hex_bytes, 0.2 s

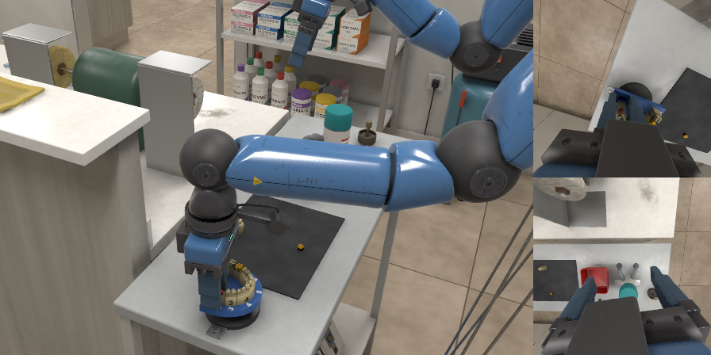R 86 399 1106, -24 97 6, 25 0 97, 94. L -55 577 591, 0 100 0, 21 0 98, 21. Base. Camera 632, 2 54 84, 100 -4 0

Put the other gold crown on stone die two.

8008008008008008000007FA8037A2800800800AFE800800800
